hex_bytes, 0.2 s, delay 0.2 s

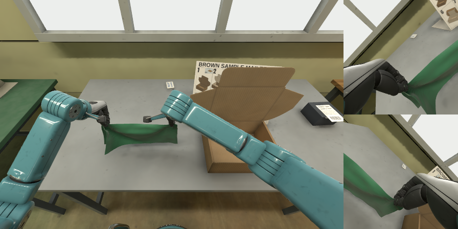R 0 473 380, 0 100 -1, 1 1 100, 0, tips 15 40 125, 22 50 126, 8 50 125. L -269 472 380, 0 100 -1, 0 -1 -100, 0, tips 16 -39 125, 22 -51 126, 6 -51 125. Base. Head 0 48. Camera 1466, 0 74 67, 100 0 0

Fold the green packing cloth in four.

7FC86E7DF800800800FFF8008008008008008008008008007FE7947CE800800800FFF800800800800800800800800800800800800800800
